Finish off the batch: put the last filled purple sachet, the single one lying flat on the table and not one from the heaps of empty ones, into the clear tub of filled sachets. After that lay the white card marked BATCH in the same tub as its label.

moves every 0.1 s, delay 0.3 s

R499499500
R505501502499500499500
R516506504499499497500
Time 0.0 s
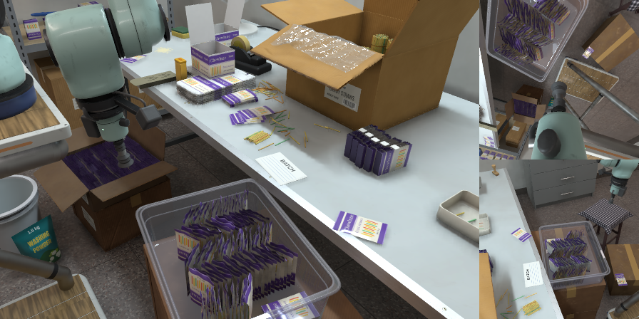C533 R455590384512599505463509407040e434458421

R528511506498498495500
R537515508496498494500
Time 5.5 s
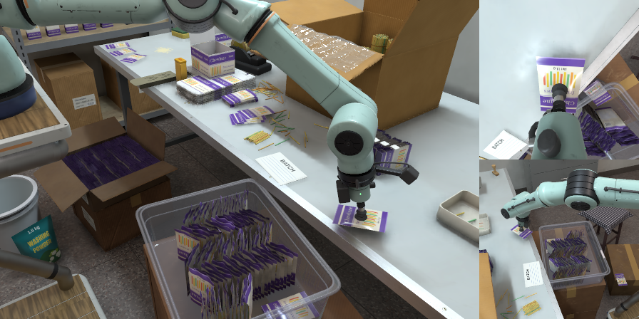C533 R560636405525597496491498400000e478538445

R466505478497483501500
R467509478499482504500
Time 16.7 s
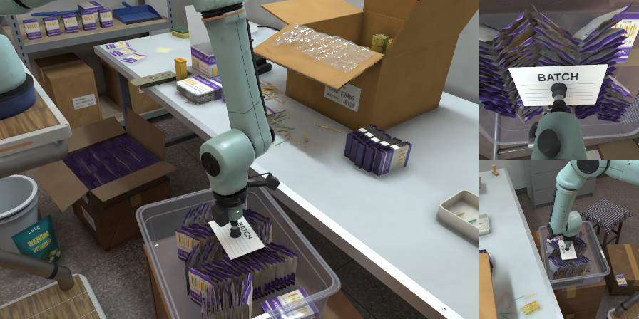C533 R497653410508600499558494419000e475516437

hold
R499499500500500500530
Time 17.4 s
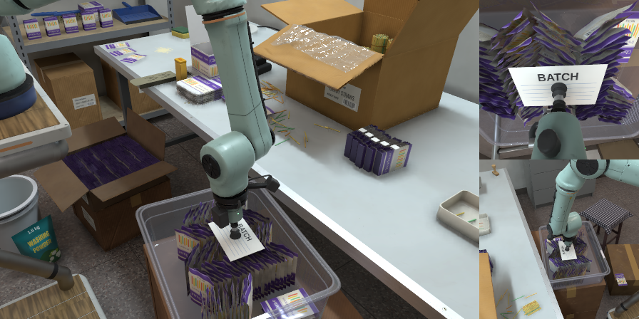C533 R497653410508600499558494419040e476517437

R490457501497500486500
R490460502497500486500
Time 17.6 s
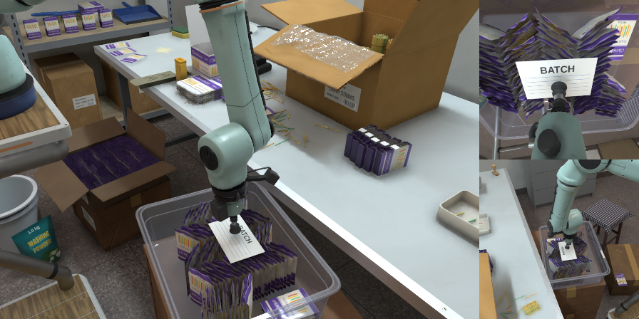C533 R497648410511599498558492419040e474513437

R492467502498500488500
R495476501498500491500e482482473
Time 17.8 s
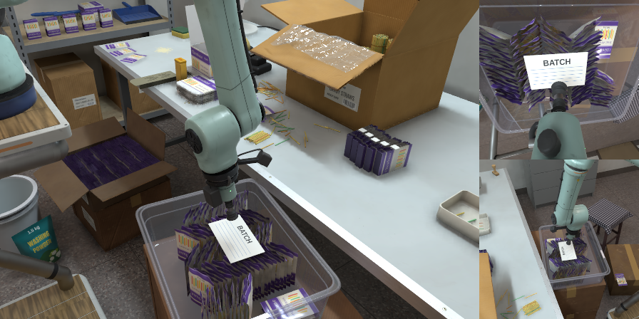C533 R495638410521598496557484419040e470502430

R497487501499500495500
hold
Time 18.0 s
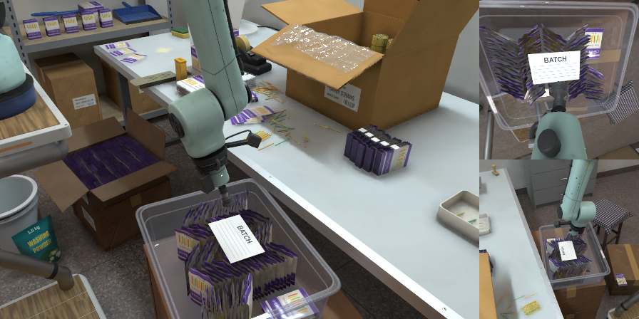C533 R493630411531595494555477420040e464493418

hold
hold
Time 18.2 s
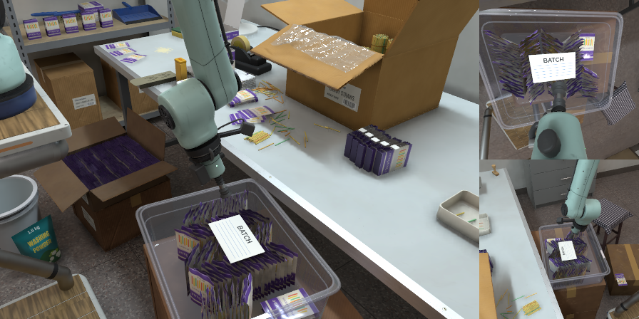C533 R493626411536593492553473420040e460489412

hold
hold
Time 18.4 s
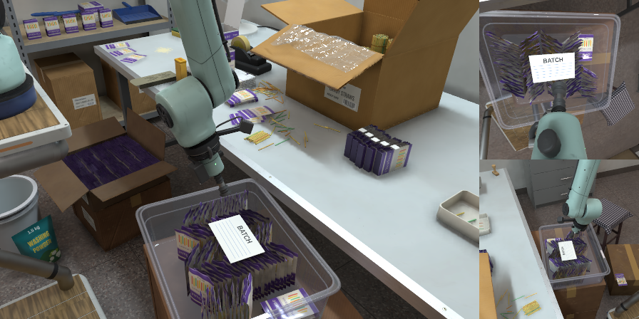C533 R493625411537593492553472420040e459488411

hold
hold
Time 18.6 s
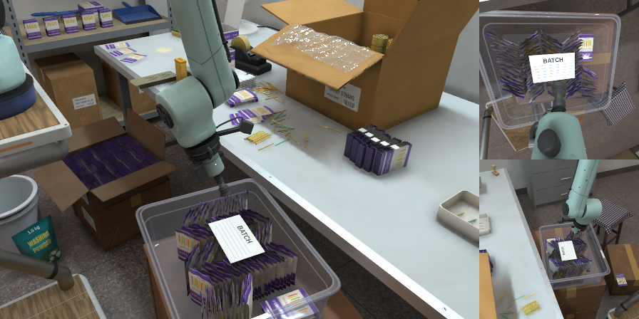C533 R493626411537593493553473420040e459488411

hold
hold
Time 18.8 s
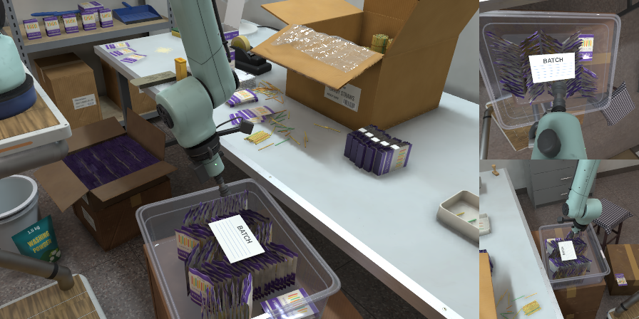C533 R493626411537593493553473420040e459488411

hold
hold
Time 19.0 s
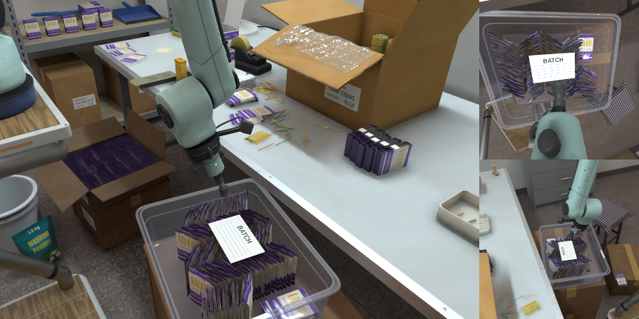C533 R493626411537593493553473420040e459488411

done
